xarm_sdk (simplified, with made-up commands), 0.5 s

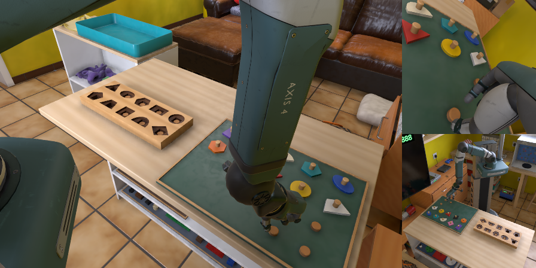R 130 -461 46, 0 0 -100, 12 -99 0, 18, tips 15 24 124, 15 70 125, 7 44 74. Base. Camera -133 -208 559, 74 -18 -64, -20 -98 5
arm.set_servo_cartesian([129.8, -460.9, 46.2, 179.7, 0.0, 6.7])
arm.set_gripper_position(160)
arm.move_thumb(15.0, 23.7, 124.5)
arm.move_index(15.4, 69.8, 125.0)
arm.move_middle(6.7, 43.8, 74.0)
base.move(0.0, 0.0, 0.0)

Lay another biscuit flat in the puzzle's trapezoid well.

arm.set_servo_cartesian([130.2, -460.3, 23.4, 179.8, -0.1, 6.7])
arm.set_gripper_position(101)
arm.move_thumb(15.0, 28.7, 124.5)
arm.move_index(15.4, 66.8, 125.0)
arm.move_middle(6.7, 43.8, 74.1)
base.move(0.2, 0.0, 0.0)
